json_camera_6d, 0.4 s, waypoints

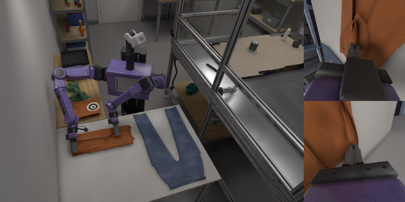R -519 333 1462, 9 100 1, 27 -1 -96, 4. L -253 237 1580, 18 98 4, -28 2 96, 4. Base. Camera 1329, 7 -71 -70
{"right": {"position": [-0.519, 0.333, 1.462], "rotation": [0.957, -0.092, 0.274, 0.274, -0.012, -0.962], "gripper": 0.004}, "left": {"position": [-0.253, 0.237, 1.580], "rotation": [-0.943, 0.184, -0.276, -0.278, 0.015, 0.960], "gripper": 0.004}, "base": [0.000, 0.000, 0.000]}

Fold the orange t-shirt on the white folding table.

{"right": {"position": [-0.520, 0.332, 1.465], "rotation": [0.957, -0.091, 0.274, 0.274, -0.012, -0.962], "gripper": 0.006}, "left": {"position": [-0.255, 0.233, 1.585], "rotation": [-0.943, 0.183, -0.276, -0.279, 0.014, 0.960], "gripper": 0.006}, "base": [0.001, 0.000, 0.001]}
